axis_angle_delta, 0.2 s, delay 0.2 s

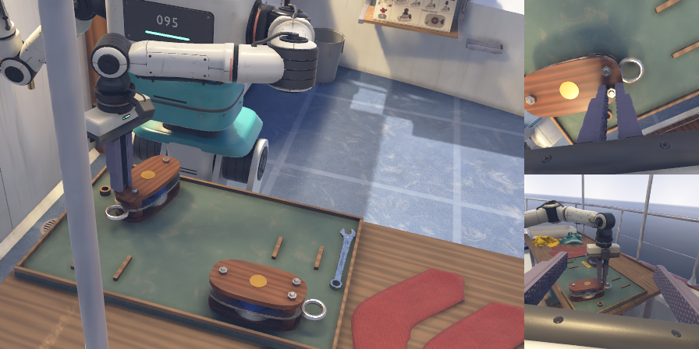R 252 -279 332, 60 80 -7, 79 -60 -7, 128. L 449 28 87, 0 0 -100, 94 -33 0, 12. Base. Camera 1278 471 770, -80 -17 -58, -26 96 8

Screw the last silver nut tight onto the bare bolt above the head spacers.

left position: 0.0 0.0 0.0; rotation: 0.00 0.00 -1.00 48.4; gripper: 0.7
